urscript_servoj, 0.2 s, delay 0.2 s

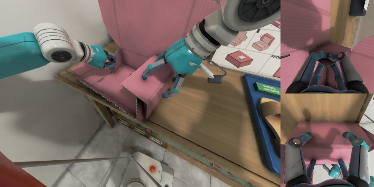R joints 69 25 -81 101 64 -56 -32, 380 52 104, 9 44 -89, -58 75 32, 98, tips 0 -57 123, 57 0 123, 0 55 123, -57 0 123. L joints 2 43 -28 118 9 -52 -95, 453 294 61, 76 -11 -64, 55 63 54, 0, tips 0 6 121, 7 0 122, 0 -7 123, -7 0 122. Torso joints 479. Base. Head 22 51. Camera 145 28 306, 58 24 -78, 38 -93 0
servoj([1.2046, 0.4390, -1.4188, 1.7626, 1.1109, -0.9734, -0.5567]) # right
rq_move(56) # right
set_thumb([0.000, -0.057, 0.123]) # right
set_index([0.057, 0.000, 0.123]) # right
set_middle([0.000, 0.055, 0.123]) # right
set_ring([-0.057, 0.000, 0.123]) # right
servoj([0.0372, 0.7565, -0.4860, 2.0530, 0.1527, -0.9124, -1.6565]) # left
rq_move(255) # left
set_thumb([0.000, 0.006, 0.121]) # left
set_index([0.007, 0.000, 0.122]) # left
set_middle([0.000, -0.007, 0.123]) # left
set_ring([-0.007, 0.000, 0.122]) # left
set_torso([0.479])
set_base([0.000, 0.000, 0.0000])
set_head([0.3889, 0.8942])

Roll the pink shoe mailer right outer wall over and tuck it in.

servoj([1.2200, 0.3783, -1.4380, 1.7049, 1.1229, -1.0196, -0.5359]) # right
rq_move(63) # right
set_thumb([0.000, -0.056, 0.123]) # right
set_index([0.056, 0.000, 0.123]) # right
set_middle([0.000, 0.057, 0.123]) # right
set_ring([-0.056, 0.000, 0.123]) # right
servoj([0.0470, 0.7600, -0.5028, 2.0324, 0.1801, -0.9155, -1.6686]) # left
set_thumb([0.000, -0.024, 0.094]) # left
set_index([-0.031, 0.000, 0.079]) # left
set_middle([0.000, 0.034, 0.076]) # left
set_ring([0.031, 0.000, 0.078]) # left
set_base([0.000, 0.000, -0.0001])
set_head([0.3862, 0.8939])
